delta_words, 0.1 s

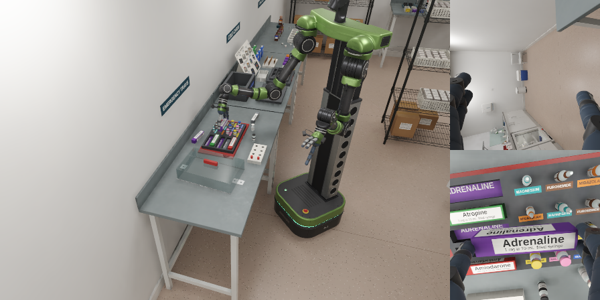R -39 1236 1921, 1 100 1, 34 -1 94, 125, tips 0 -72 146, 12 70 147, -12 70 147. L 398 1046 1315, -58 33 -74, 22 94 24, 126, tips 0 75 145, 12 -74 147, -12 -74 147. Base. Camera 1364, -1 61 79, 100 2 0

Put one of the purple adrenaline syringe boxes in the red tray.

R left 12 down 17 near 65 ccw 1 close 15t500509503i500493502m500492502 L right 0 B500500500
